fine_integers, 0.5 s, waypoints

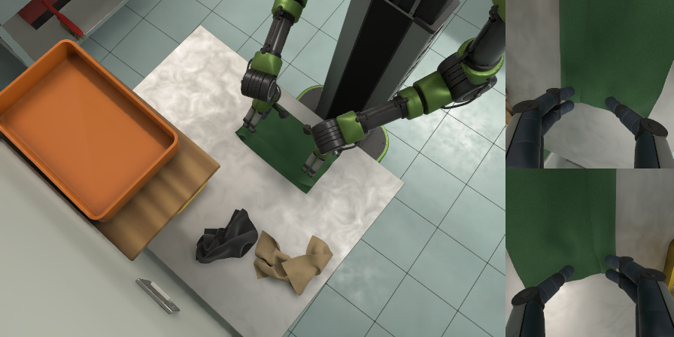R 323 -133 868, 31 0 -95, 95 0 31, 45, tips 0 -31 145, 12 31 147, -12 30 147. L 315 90 868, 30 0 -95, -95 0 -30, 44, tips 0 31 145, 12 -30 146, -12 -30 146. Base. Camera 729 210 2141, -21 -19 -96, -66 75 0
32276,-13250,86779,20557,20514,3218,4453,0,-3127,14538,1152,3050,14701,-1151,3021,14656,31480,8993,86813,-20553,20576,-3254,4409,0,3119,14549,1151,-2999,14635,-1151,-3000,14636,0,0,0

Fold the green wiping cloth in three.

30582,-13010,85137,22012,21985,419,4467,0,-3069,14544,1151,3067,14701,-1151,2973,14683,30368,8425,85170,-21991,22006,-491,4426,0,3062,14554,1152,-3016,14635,-1151,-2965,14677,-20,-2,1
